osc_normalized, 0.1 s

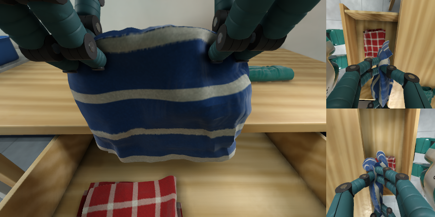R 301 -57 947, -1 1 -100, -100 -2 1, 0, tips 0 -20 143, 12 -5 144, -12 -3 145. L 304 68 943, -1 -1 -100, 100 1 -1, 0, tips 0 7 142, 12 -8 147, -12 -6 145. Base. Head 0 38. Camera 188 1 971, 79 0 -61, 0 -100 0

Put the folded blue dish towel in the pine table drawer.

[0.000, 0.000, 0.000, 0.000, 0.000, 0.000, 1.00, 0.000, 0.000, 0.000, 0.000, 0.000, 0.000, 0.000, 0.000, 0.000, 0.000, 0.000, 0.000, 0.000, 0.000, 0.000, 1.00, 0.000, 0.000, 0.000, 0.000, 0.000, 0.000, 0.000, 0.000, 0.000, -0.001, -0.097, -0.001, 0.000, 0.000]
